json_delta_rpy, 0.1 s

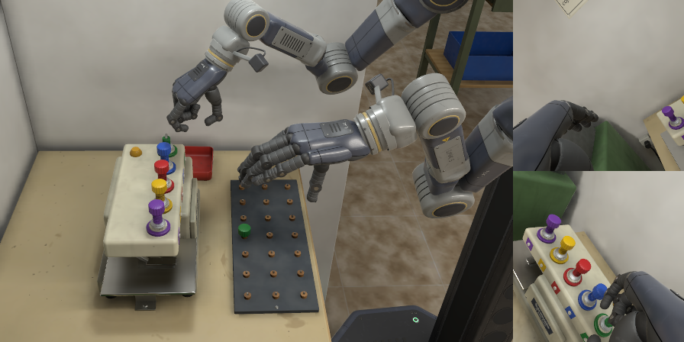R 573 -131 1022, 1 0 -100, 93 36 1, 21, tips 17 22 106, 17 72 108, 6 43 74, -10 40 66, -21 39 60. L 467 191 1138, 47 0 -88, -88 -1 -47, 96, tips 15 12 123, 21 -106 124, 4 -106 125, -13 -107 122, -28 -104 102. Base. Camera 610 818 1661, -13 -78 -62, -99 14 4

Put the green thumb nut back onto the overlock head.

{"right": {"position": {"x": -17.5, "y": 10.2, "z": -5.0}, "rotation": {"roll": 0.1, "pitch": 0.1, "yaw": 0.0}, "grip": 0.21}}
